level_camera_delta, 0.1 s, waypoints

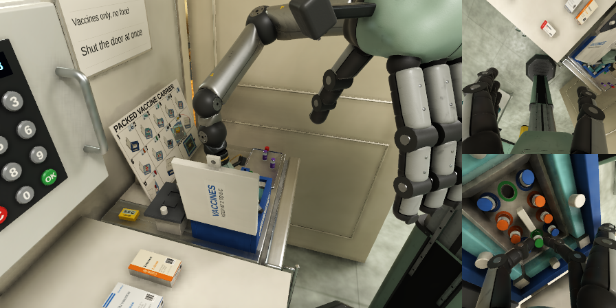R -1 585 571, 20 95 -23, 72 -30 -62, 13, tips 0 -16 145, 23 97 134, 0 14 147, -23 96 134. L 127 139 219, 0 100 0, -31 0 95, 126, tips 0 76 145, 23 -74 147, 0 -74 147, -23 -74 147. Base. Camera 665, 0 57 82, 100 -1 0

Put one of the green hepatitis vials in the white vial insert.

R500502499500500500487t500502499i500502498m500497500r500500500 L500500500500500500500 B500500500
